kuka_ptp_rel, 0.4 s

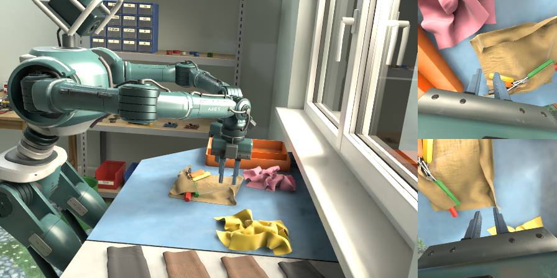R joints 94 28 -101 76 98 -84 -42, 539 -145 816, -4 2 -100, 100 -1 -4, 27. L joints 92 16 -96 75 96 -86 24, 512 48 814, -6 0 -100, -57 -82 3, 26. Torso joints 266. Base. Camera 541 -1229 1242, -6 96 -28, 100 7 6

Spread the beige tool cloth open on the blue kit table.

R: PTP_REL {A1 1.19, A2 3.53, A3 -0.32, A4 9.75, A5 -1.42, A6 1.12, A7 5.75}
R: GRIP(29.6)
L: PTP_REL {A1 -0.07, A2 4.13, A3 1.18, A4 10.52, A5 -2.29, A6 0.20, A7 -8.91}
L: GRIP(29.3)
SET_torso({t1 3.5})
